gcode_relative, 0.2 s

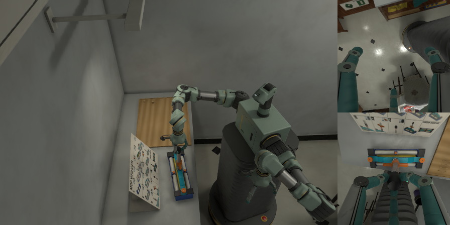R 512 -65 305, 4 4 -100, -63 -78 -5, 26, tips 0 -20 145, 19 11 145, -19 11 145. L 253 360 403, 0 0 -100, 0 -100 0, 142, tips 0 82 147, 71 -41 147, -71 -41 147. Base. Camera 795 893 1624, -17 -68 -71, -95 30 -6

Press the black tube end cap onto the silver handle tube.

T1 G91 G1 X0.0 Y0.0 Z0.0 A0.0 B0.0 C0.0 S11.3
